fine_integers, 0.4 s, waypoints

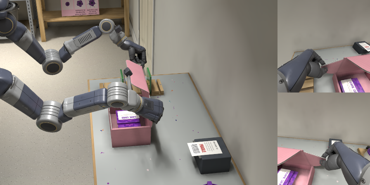R 639 -168 192, 9 57 -82, 99 -16 0, 0, tips 15 40 124, 18 52 126, 6 44 70, -10 40 62, -21 40 56. L 642 184 192, 8 -57 -82, -99 -14 0, 0, tips 15 -40 124, 17 -52 125, 7 -43 70, -10 -40 63, -21 -39 56. Base. Camera 426 -1377 1041, 11 84 -53, 99 -13 0
63914,-16795,19244,-20402,-17281,-6429,0,1542,3979,12424,1810,5184,12587,612,4371,7029,-965,4006,6230,-2092,3990,5638,64235,18424,19227,20161,-17478,6354,0,1482,-4016,12383,1677,-5228,12527,658,-4325,7028,-983,-4021,6254,-2052,-3878,5642,0,0,0

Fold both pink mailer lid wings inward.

61503,-15963,19244,-23671,-13788,-7449,18,1661,5617,11763,2009,3584,11887,614,4374,6540,-955,3993,5763,-2078,3971,5314,61623,17769,19227,23469,-13981,7411,0,1689,-5601,11813,1945,-3657,11909,659,-4329,6621,-977,-4021,5852,-2052,-3885,5347,40,-26,0
